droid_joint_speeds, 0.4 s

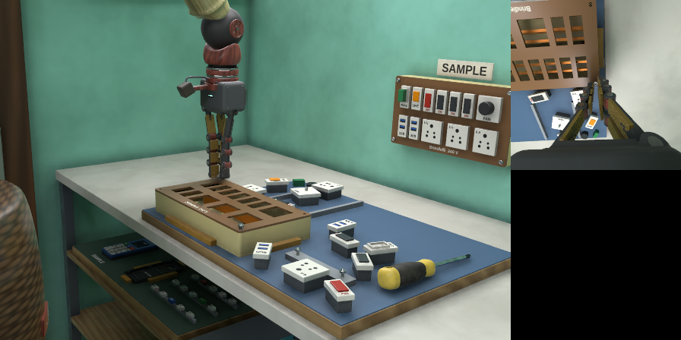R joints -33 20 30 89 1 40 10, 521 319 85, 0 1 -100, -37 93 1, 7. Torso joints 218. Camera 304 -818 380, 24 94 -25, 97 -24 2

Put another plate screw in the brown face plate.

[0.02, -0.01, 0.01, 0.02, 0.01, -0.01, 2.19, 1.00, 0.000]
